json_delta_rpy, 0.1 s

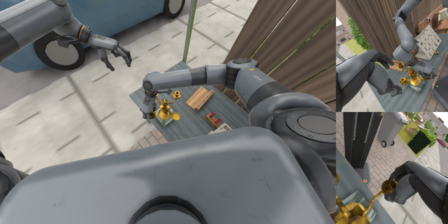R 394 34 207, 2 -4 -100, -76 65 -4, 34, tips 17 21 124, 26 72 125, 6 72 125, -13 40 67. L 553 128 447, -25 -19 -95, 0 98 -20, 67, tips 17 -5 124, 27 -88 125, 6 -88 125, -13 -41 67. Base. Head -11 66. Camera 109 -12 834, 40 -8 -91, -19 -98 0

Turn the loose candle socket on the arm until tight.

{"right": {"position": {"x": 0.2, "y": 0.7, "z": 0.3}, "rotation": {"roll": -0.1, "pitch": 0.5, "yaw": 12.0}}}
